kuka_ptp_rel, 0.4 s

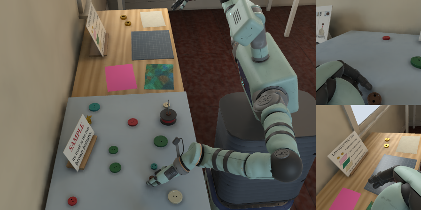R joints -29 102 104 130 -132 126 -77, 402 -344 327, 74 41 -54, 24 -90 -36, 81, tips 13 -10 103, 18 89 104, 3 90 105. L joints 75 103 -77 127 41 -52 158, 559 360 12, 48 -43 -77, -66 -75 0, 22, tips 13 -15 105, 13 -64 106, 5 -37 62. Torso joints 118. Base. Camera 579 1051 994, -4 -74 -67, -100 7 -1

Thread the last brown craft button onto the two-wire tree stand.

L: GRIP(4.1)
L: SET_thumb({thumb_x -0.2, thumb_y -12.7, thumb_z 0.0})
L: SET_index({index_x 0.1, index_y 13.1, index_z 0.1})
